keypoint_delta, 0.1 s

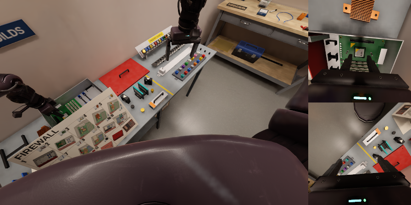R 123 333 440, 0 100 0, -99 0 -17, 110. L -584 599 260, 0 100 0, -77 0 63, 44. Base. Camera 672, 0 87 49, 100 0 0

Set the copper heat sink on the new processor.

R500500500 L498461497500500498502500501 B500500500
